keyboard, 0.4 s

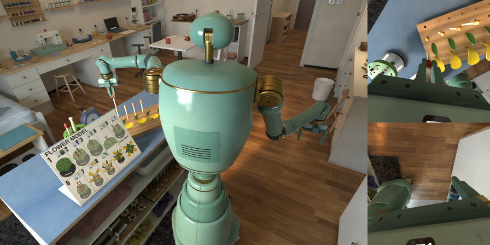R 687 834 974, 1 100 0, 95 -1 -30, 110. L -486 618 1232, 0 100 0, 100 0 3, 13. Base. Camera 876, -3 57 82, 100 5 0

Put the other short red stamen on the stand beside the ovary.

L> a83 f4 s73 x13
